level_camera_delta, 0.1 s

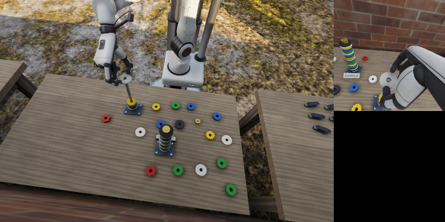R -171 568 487, 38 91 -19, -44 -1 -90, 30, tips 23 32 158, 23 101 157, 9 64 89, -14 61 80, -31 59 72. Base. Camera 853, 3 87 49, 100 -4 0

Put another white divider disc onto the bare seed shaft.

R499510501500501500485t501510497i501492498m500500500r500500500l501500500 B500500500
